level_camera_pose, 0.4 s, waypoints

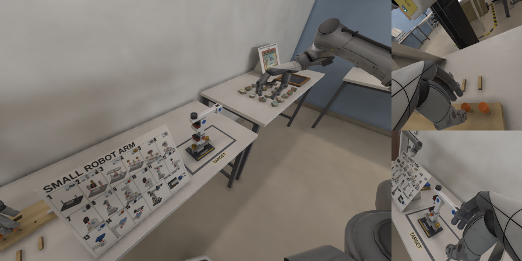R 308 282 558, -23 96 -14, -93 -18 31, 38, tips 14 23 134, 25 78 135, 7 77 136, -11 43 72. L -637 554 146, 5 100 -1, -95 5 31, 26, tips 15 -30 134, 26 -72 135, 7 -72 135, -11 -43 71. Base. Camera 634, 0 66 75, 100 0 0
R577571390477596486407482531038t500500500i500500500m500500500r500500500 L341638287505600499405505531026t500500500i500500500m500500500r500500500 B500500500

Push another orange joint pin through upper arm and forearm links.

R577571389477596486407482531038m500501500r500500499 L341644287504600499405504532017t501495500i500504500m500505500
